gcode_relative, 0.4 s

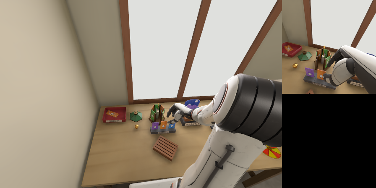R 527 -113 147, 12 43 -90, 99 -14 6, 17, tips 21 39 177, 22 94 178, 9 62 105, -14 57 94, -30 55 85. Base. Camera 25 146 819, 76 -9 -64, -12 -99 0

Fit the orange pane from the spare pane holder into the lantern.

G91 G1 X3.5 Y11.2 Z-20.8 A0.0 B0.1 C-0.4 S8.3
M100 (thumb) 0.3 5.4 0.0
M100 (index) 0.4 -6.0 0.2
